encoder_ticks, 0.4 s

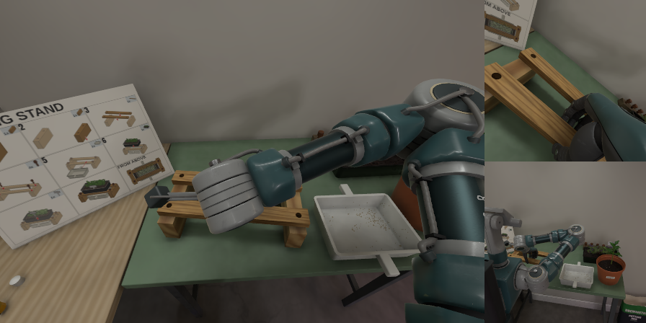R joints 105 27 -93 138 68 -98 112, 379 12 94, -1 -2 -100, 100 -4 -1, 33, tips 16 23 124, 21 72 125, 4 71 125, -12 69 122, -27 69 109. Torso joints 549. Base. Head -3 43. Camera 136 -6 476, 73 -4 -68, -5 -100 0
3238,2350,988,3614,2820,933,3323,33,16,23,124,21,72,125,4,71,125,-12,69,122,-27,69,109,549,0,0,2048,2015,2537

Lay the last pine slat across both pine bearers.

3235,2349,985,3614,2816,934,3324,18,15,43,119,20,61,123,5,66,123,-12,65,121,-27,69,109,549,0,0,2048,2017,2537
